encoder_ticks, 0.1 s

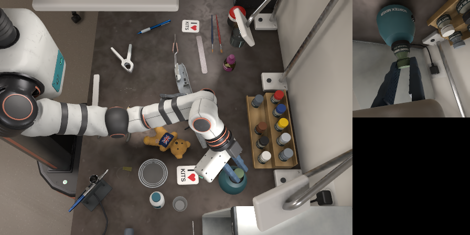R joints 49 -8 69 -36 -82 38, 634 -261 110, 55 -46 -69, 64 77 0, 27. Torso joints 626. Camera 448 -444 917, 1 39 -92, 100 0 1
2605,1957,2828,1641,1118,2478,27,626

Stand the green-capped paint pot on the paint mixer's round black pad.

2606,1957,2828,1642,1117,2477,46,626
